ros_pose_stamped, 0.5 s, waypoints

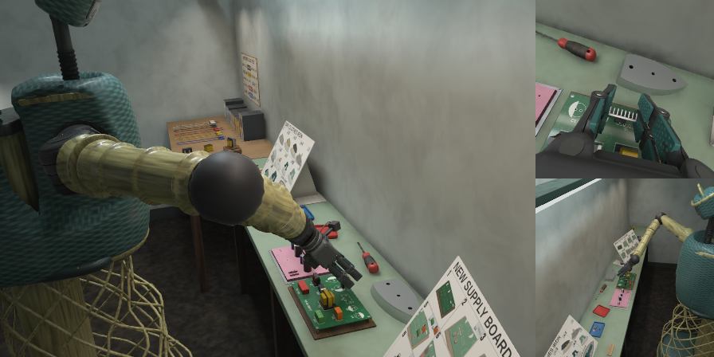R 708 -256 88, 64 5 -77, 6 -100 -1, 39. Camera 343 -1323 778, 14 93 -34, 98 -18 -7
pose: {position: {x: 0.7080, y: -0.2558, z: 0.0881}, orientation: {x: -0.940, y: -0.029, z: -0.340, w: 0.015}}
gripper: {position: 0.0387}

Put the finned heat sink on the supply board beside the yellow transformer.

pose: {position: {x: 0.7090, y: -0.2763, z: 0.0756}, orientation: {x: -0.940, y: -0.027, z: -0.339, w: 0.012}}
gripper: {position: 0.0281}
